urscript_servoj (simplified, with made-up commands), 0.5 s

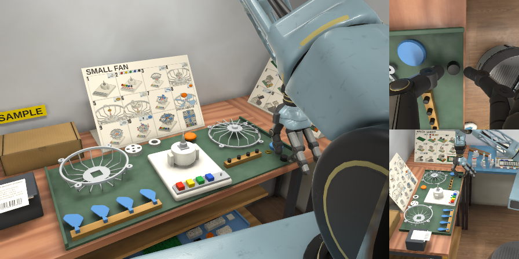R joints -1 61 -41 98 53 45 106, 659 -327 38, -3 0 -100, -99 -11 3, 34, tips 0 -30 176, 30 124 157, 0 28 178, -30 125 157. Torso joints 571. Camera -49 235 566, 84 -29 -46, -32 -95 1
servoj([-0.0126, 1.0569, -0.7226, 1.7113, 0.9328, 0.7809, 1.8517])
rq_move(197)
set_thumb([0.000, -0.030, 0.176])
set_index([0.030, 0.124, 0.157])
set_middle([0.000, 0.028, 0.178])
set_ring([-0.030, 0.125, 0.157])
set_torso([0.571])

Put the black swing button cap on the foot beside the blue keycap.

servoj([-0.0073, 1.0654, -0.7155, 1.7080, 0.9391, 0.7729, 1.8480])
rq_move(208)
set_thumb([0.000, -0.026, 0.176])
set_middle([0.000, 0.023, 0.178])
